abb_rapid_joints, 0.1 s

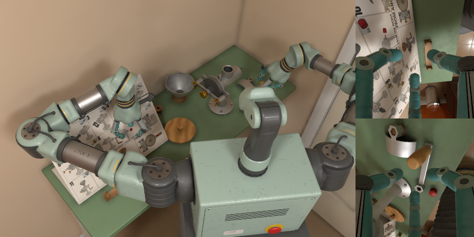R joints 80 46 -89 79 -104 68 -5, 620 -247 102, 25 35 -90, -92 -22 -34, 41, tips 0 -29 146, 25 14 146, -25 14 147. L joints 84 66 -74 132 -127 124 -99, 357 301 210, -1 0 -100, -52 -85 1, 45, tips 0 30 146, 26 -15 147, -26 -15 147. Torso joints 384. Base. Camera -398 221 1227, 61 -7 -79, -11 -99 0
T_ROB_R: MoveAbsJ [79.6,46.0,-89.2,79.5,-104.5,68.3,-4.7], vmax, fine, tool0;
T_ROB_R: g_MoveTo 41.4;
T_ROB_R: Set_thumb [0.0,-28.8,146.4];
T_ROB_R: Set_index [24.7,14.4,146.3];
T_ROB_R: Set_middle [-24.8,14.3,146.6];
T_ROB_L: MoveAbsJ [84.1,66.0,-73.7,131.7,-127.4,124.0,-98.8], vmax, fine, tool0;
T_ROB_L: g_MoveTo 44.5;
T_ROB_L: Set_thumb [0.0,29.9,146.1];
T_ROB_L: Set_index [26.3,-15.4,146.6];
T_ROB_L: Set_middle [-26.3,-15.4,146.9];
Set_torso [383.9];
Set_base [0.0,0.0,0.0];

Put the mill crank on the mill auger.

T_ROB_R: MoveAbsJ [73.3,53.4,-86.2,93.6,-109.3,54.8,0.6], vmax, fine, tool0;
T_ROB_R: g_MoveTo 41.2;
T_ROB_R: Set_thumb [0.0,-28.2,146.4];
T_ROB_R: Set_index [24.5,14.6,146.2];
T_ROB_R: Set_middle [-24.7,14.7,146.5];
T_ROB_L: MoveAbsJ [84.1,65.9,-73.7,131.6,-127.4,124.0,-98.8], vmax, fine, tool0;
T_ROB_L: g_MoveTo 44.7;
T_ROB_L: Set_thumb [0.0,30.0,146.1];
T_ROB_L: Set_index [26.6,-15.6,146.6];
T_ROB_L: Set_middle [-25.8,-15.6,146.8];
Set_base [0.0,-0.2,0.0];
